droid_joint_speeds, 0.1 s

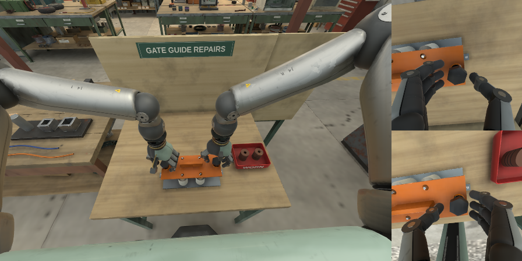R joints 115 22 -128 123 -54 6 -81, 420 -108 968, 0 0 -100, -7 -100 0, 51, tips 0 -35 145, 23 33 147, 0 33 146, -23 33 146. L joints 103 28 -112 122 -71 1 80, 417 111 968, 0 1 -100, 20 98 1, 50, tips 0 34 144, 23 -33 147, 0 -33 147, -23 -33 147. Torso joints 799. Base. Camera 132 -4 1521, 64 -4 -77, -6 -100 0

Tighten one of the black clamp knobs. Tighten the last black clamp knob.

[0.11, -0.14, -0.17, -0.02, 0.18, 0.07, -2.01, 0.60, 0.000, 0.000, 0.000, 0.000, 0.000, 0.000, 0.000, 0.000, 0.000, 0.000, 0.000, 0.000, 0.07, -0.01, -0.09, 0.02, 0.11, 0.03, 2.08, 0.60, 0.000, 0.000, 0.000, 0.000, 0.000, 0.000, 0.000, 0.000, 0.000, 0.000, 0.000, 0.000, 0.003, 0.000, 0.000, 0.00]
